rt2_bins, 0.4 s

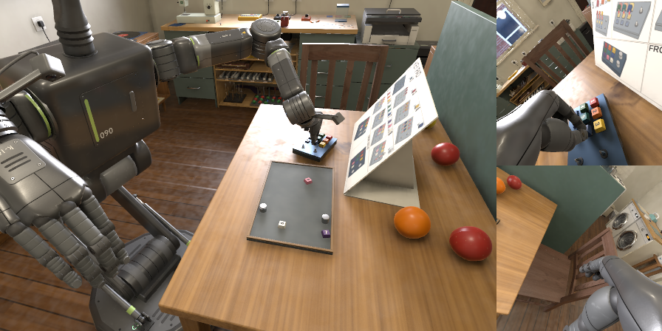R 411 -294 288, 0 0 -100, 100 0 0, 96, tips 15 -12 123, 21 106 124, 4 106 125, -13 107 122, -28 104 102. L 466 428 48, 0 20 -98, 5 -98 -20, 0, tips 15 -44 125, 17 -55 126, 7 -43 68, -10 -41 61, -21 -40 55. Camera 703 -387 560, -42 68 -60, 87 50 -4

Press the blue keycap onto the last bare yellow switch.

0 127 128 128 128 128 128 0 128 128 128 128 128 128 128 128 128 128 128 128 128 128 128 127 128 128 132 129 128 255 128 128 128 128 128 128 128 128 128 128 128 128 128 128 128
